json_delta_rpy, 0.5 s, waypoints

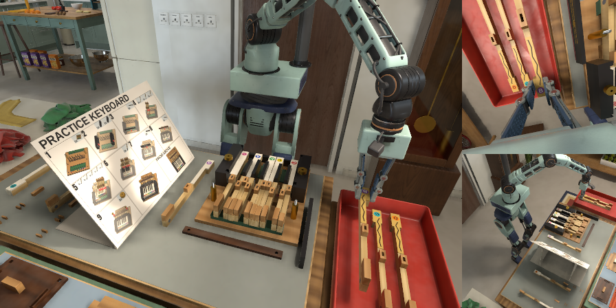R 491 413 103, 0 1 -100, 1 -100 -1, 21. Base. Camera 1150 294 579, -79 -30 -54, -35 94 0

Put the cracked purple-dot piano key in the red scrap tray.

{"arm": {"position": {"x": 0.0, "y": 0.0, "z": -50.0}, "rotation": {"roll": -0.1, "pitch": -0.1, "yaw": 0.2}, "grip": 0.07}, "base": {"forward": -0.6, "left": -0.4, "turn_left": 0.0}}
